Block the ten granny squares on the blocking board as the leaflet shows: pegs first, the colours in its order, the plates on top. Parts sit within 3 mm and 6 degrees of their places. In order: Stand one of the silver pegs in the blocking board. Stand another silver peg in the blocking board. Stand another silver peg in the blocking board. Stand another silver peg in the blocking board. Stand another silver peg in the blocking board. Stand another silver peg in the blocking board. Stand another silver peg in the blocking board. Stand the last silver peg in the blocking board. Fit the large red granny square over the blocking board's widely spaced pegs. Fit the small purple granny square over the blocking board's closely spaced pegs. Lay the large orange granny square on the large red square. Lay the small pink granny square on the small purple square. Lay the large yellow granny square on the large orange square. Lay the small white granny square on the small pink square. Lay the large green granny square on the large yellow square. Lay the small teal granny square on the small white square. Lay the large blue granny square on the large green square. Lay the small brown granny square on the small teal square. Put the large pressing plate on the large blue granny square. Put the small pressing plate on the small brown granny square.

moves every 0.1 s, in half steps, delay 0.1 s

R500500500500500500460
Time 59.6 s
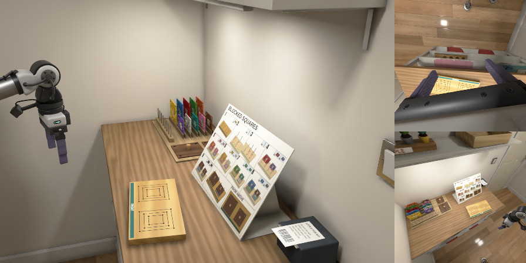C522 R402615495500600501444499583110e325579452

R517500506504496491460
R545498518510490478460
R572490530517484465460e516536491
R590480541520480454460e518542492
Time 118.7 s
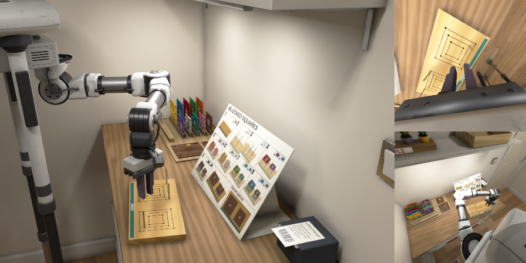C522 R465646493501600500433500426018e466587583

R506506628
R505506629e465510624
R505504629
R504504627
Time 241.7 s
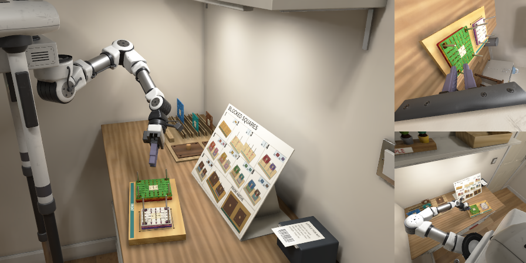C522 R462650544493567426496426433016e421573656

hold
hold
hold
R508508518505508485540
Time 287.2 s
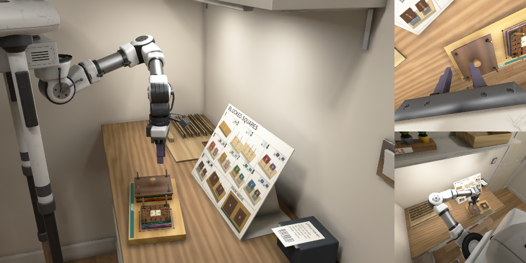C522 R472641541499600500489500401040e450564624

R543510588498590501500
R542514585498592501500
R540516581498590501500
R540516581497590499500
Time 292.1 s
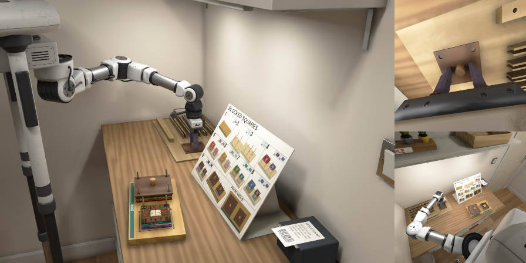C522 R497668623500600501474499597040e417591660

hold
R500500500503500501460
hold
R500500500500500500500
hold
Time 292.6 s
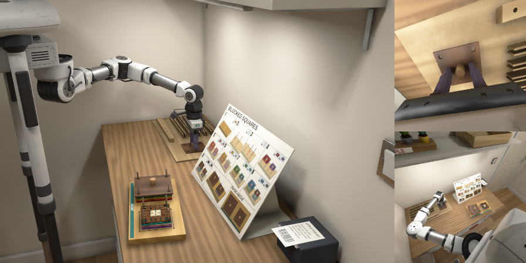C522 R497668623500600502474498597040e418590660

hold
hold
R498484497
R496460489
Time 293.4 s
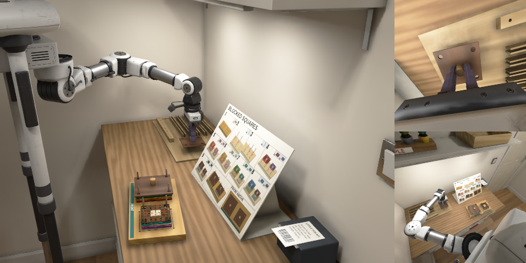C522 R495657616500600500475500597019e417585660

R463468383498506501500
R465476382501506502500e546492471
R468482380502506499500
R471488376502506499500
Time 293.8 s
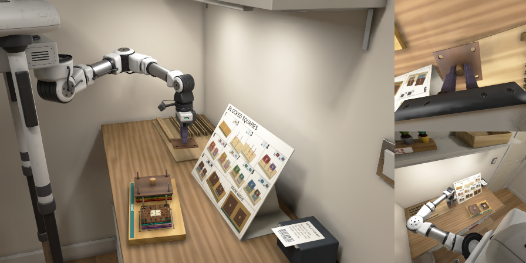C522 R487649591499600499478501598019e425581655

R471488376500506500500
R473488377
R476492378500504500500
R476494378500504500500
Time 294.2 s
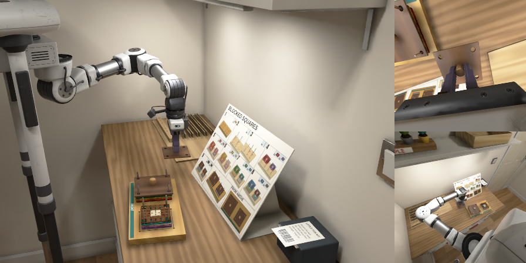C522 R481646564500600500482500598019e439579643

R477494375
R480494376498502501500
R481496375
R483496374
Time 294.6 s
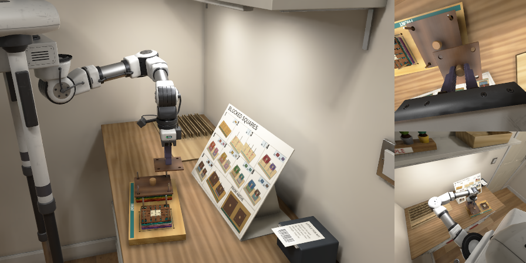C522 R476645537499600500484500599019e453578624

R484498375
R486500374
R489502380
R489506389
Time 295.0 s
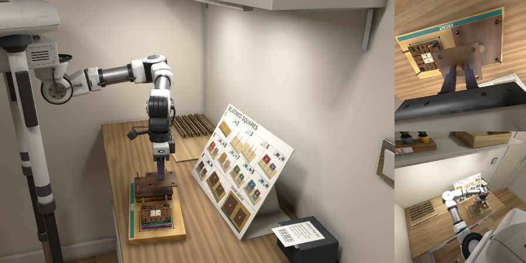C522 R473645510499600500484500599019e463578599

R492510410
R496514437
R499514466
R499506487
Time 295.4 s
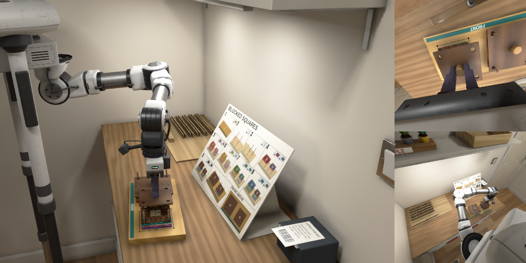C522 R471647490499600500484500599019e465580580

R501500497
hold
hold
R500500500502500499500
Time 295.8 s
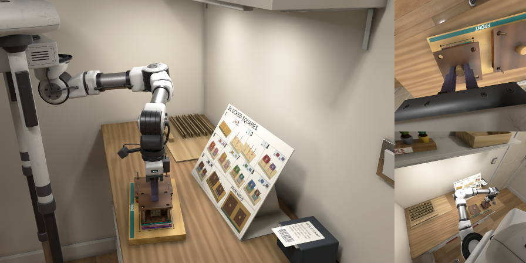C522 R471648489499600500484500599019e465581578

R499500498503500498500
R499502498
R499506498
R500510500
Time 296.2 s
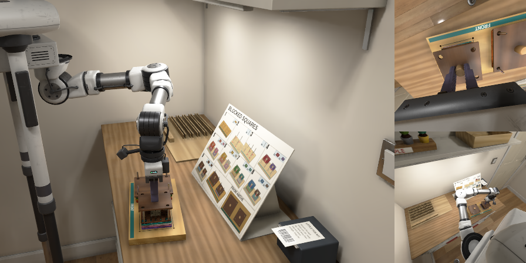C522 R471648488500600501484499599019e465580577

R500512500
R500512500
R500512500
R500512500
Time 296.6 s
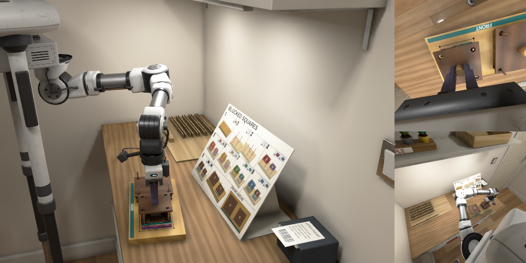C522 R471651488500600501484499599019e465581577

R500512500
R500510500
R500510500
R500512500
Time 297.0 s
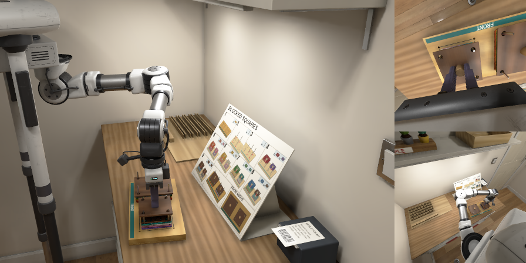C522 R471653488500600501484499599019e465583577

R500512500
R500510500
R500510500
R501512502
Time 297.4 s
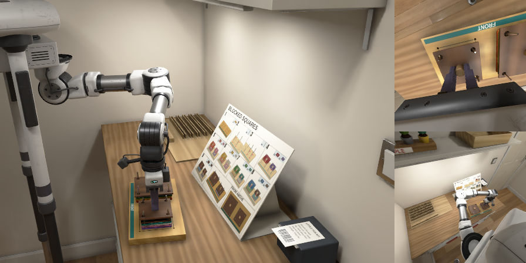C522 R471656488500600501484499599019e465584577

R501512502
R500512500
R500510500
hold
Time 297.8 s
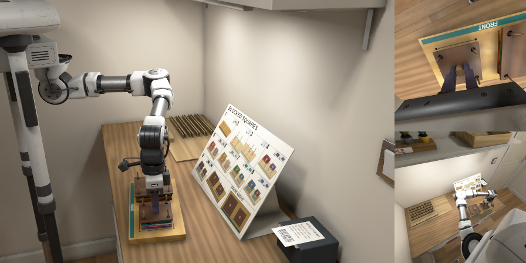C522 R471658489500600501484499599019e466585577

R500500500
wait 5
R500500500500500500521
hold
hold
hold
hold
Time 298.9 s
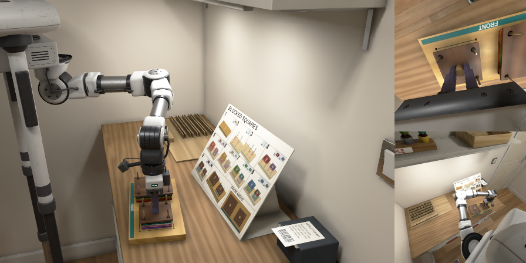C522 R471658489500600501484499599022e466585577

hold
R500496500
R500472500
R498442501
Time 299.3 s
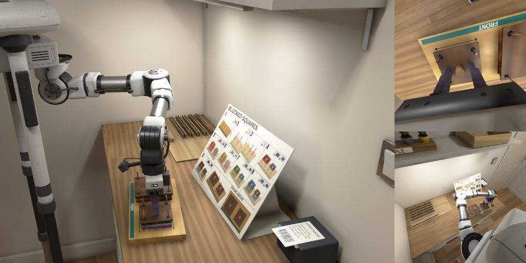C522 R471658489500600501484499599040e466585577

R490418506
R478406515
R459414528
R442432540
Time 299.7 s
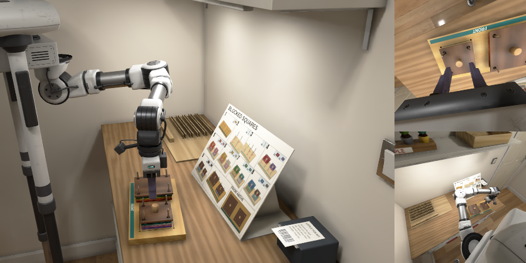C522 R469642490500600501484499599040e465577579

R444452539
R453466531
R473482518
hold
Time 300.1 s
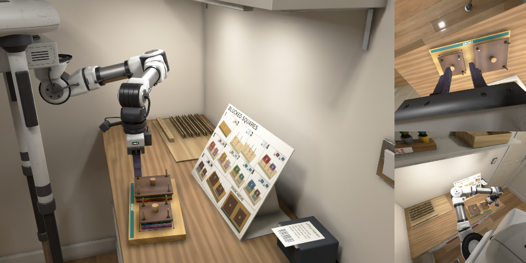C522 R457630498501600501484499599040e463569587

hold
hold
hold
hold
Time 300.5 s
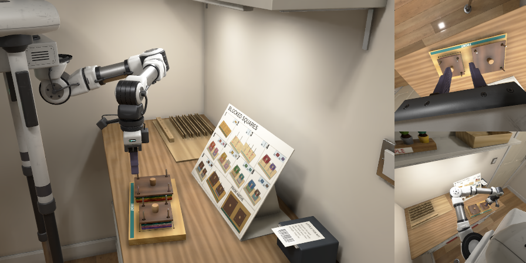C522 R456629498500600501484499599040e463569587

hold
hold
hold
hold
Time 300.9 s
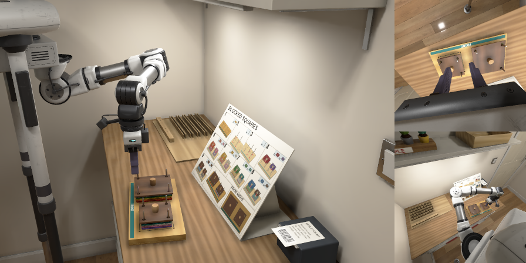C522 R456629498500600501484499599040e463569587

hold
hold
hold
hold
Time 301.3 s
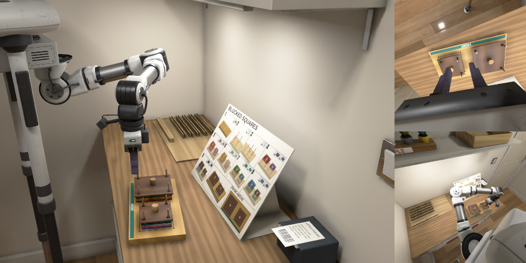C522 R456629498500600501484499599040e463569587

done
